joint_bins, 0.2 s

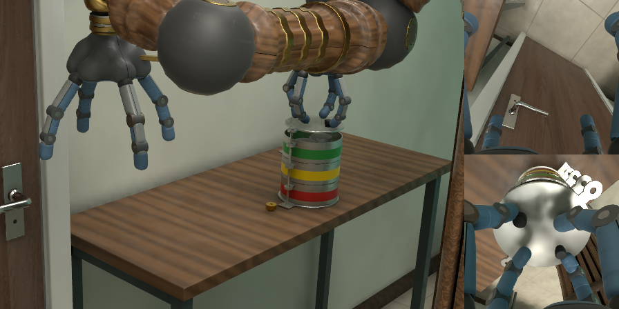R joints 60 97 -97 137 89 -80 -100, 476 -216 215, 0 0 -100, -100 5 0, 92, tips 0 -55 179, 35 0 174, 0 56 179, -35 0 174. L joints 100 93 -79 132 100 -96 16, 414 501 322, 0 0 -100, -96 29 0, 195, tips 0 110 179, 110 0 179, 0 -110 179, -110 0 179. Torso joints 406. Camera -506 1327 711, 59 -74 -32, -77 -63 4

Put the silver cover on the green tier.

128 127 126 127 126 128 128 100 128 128 128 128 128 128 128 128 128 128 128 128 128 128 128 128 128 128 128 255 128 128 128 128 128 128 128 128 128 128 128 128 128
